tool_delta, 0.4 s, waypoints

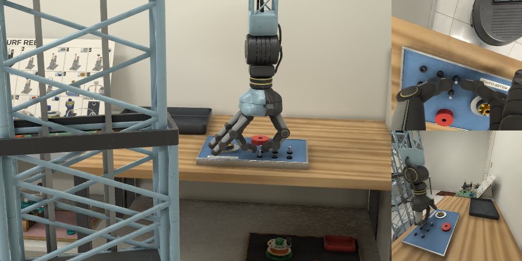R 170 542 1690, 0 100 0, -99 0 -11, 13, tips 0 -20 158, 30 125 157, 0 17 161, -30 125 157. Camera 580, 0 28 96, 100 1 0

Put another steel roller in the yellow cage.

R500500500500500500490t500506500i500500500m500494500r500500500
